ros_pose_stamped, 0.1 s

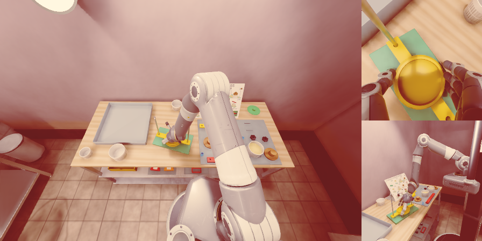R 450 405 58, 31 31 -90, 81 -58 8, 119, tips 0 -77 176, 30 60 179, 0 66 178, -30 72 178. Base. Head 19 55. Camera 8 181 980, 54 19 -82, 33 -94 0
pose: {position: {x: 0.4498, y: 0.4051, z: 0.0582}, orientation: {x: -0.863, y: -0.452, z: -0.217, w: 0.068}}
gripper: {position: 0.1191}
thumb: {thumb_x: 0.0000, thumb_y: -0.0766, thumb_z: 0.1763}
index: {index_x: 0.0303, index_y: 0.0597, index_z: 0.1787}
middle: {middle_x: 0.0000, middle_y: 0.0658, middle_z: 0.1781}
ring: {ring_x: -0.0303, ring_y: 0.0715, ring_z: 0.1781}
base: {forward: 0.0000, left: 0.0000, turn_left: 0.000}
head: {pan: 0.339, tilt: 0.966}

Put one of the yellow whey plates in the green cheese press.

pose: {position: {x: 0.4502, y: 0.4044, z: 0.0511}, orientation: {x: -0.862, y: -0.452, z: -0.218, w: 0.068}}
gripper: {position: 0.1042}
thumb: {thumb_x: 0.0000, thumb_y: -0.0649, thumb_z: 0.1780}
index: {index_x: 0.0303, index_y: 0.0594, index_z: 0.1787}
middle: {middle_x: 0.0000, middle_y: 0.0584, middle_z: 0.1785}
ring: {ring_x: -0.0303, ring_y: 0.0610, ring_z: 0.1791}
